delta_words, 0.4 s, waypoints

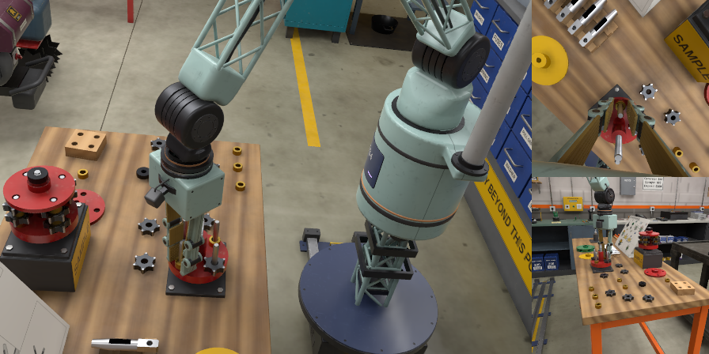R -55 853 771, 0 100 0, -67 0 74, 33. Camera 924, 8 63 77, 99 -13 0

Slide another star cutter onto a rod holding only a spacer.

R up 12 tipaway 0 close 1
